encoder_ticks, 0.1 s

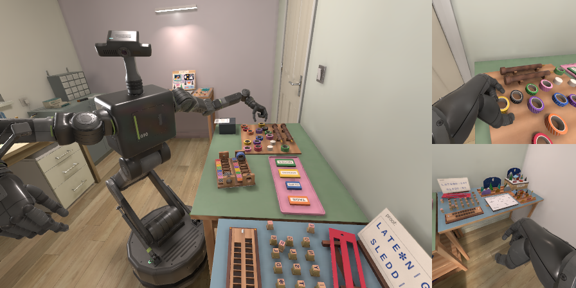R joints 65 115 -50 121 112 -47 34, 378 -413 225, 12 45 -88, 97 -26 0, 21, tips 15 21 125, 15 71 125, 6 43 75, -10 40 66, -21 39 60. L joints 151 123 -109 59 102 -79 -15, 246 725 59, 37 -55 -75, -83 -56 0, 34, tips 14 -13 124, 15 -80 125, 6 -44 74, -10 -41 66, -21 -39 60. Torso joints 204. Base. Camera 847 -411 547, -59 66 -46, 76 64 -6
2790,3352,1483,3424,3318,1511,2433,21,15,21,125,15,71,125,6,43,75,-10,40,66,-21,39,60,3768,3446,806,2715,3209,1145,1880,34,14,-13,124,15,-80,125,6,-44,74,-10,-41,66,-21,-39,60,204,0,0,2048

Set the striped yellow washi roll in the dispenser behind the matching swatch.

2791,3353,1482,3425,3319,1512,2432,21,14,22,125,16,71,125,6,43,75,-10,40,66,-21,39,60,3799,3427,758,2648,3223,1160,1830,34,15,-13,124,15,-80,125,6,-44,74,-10,-41,66,-21,-39,60,203,0,0,2048
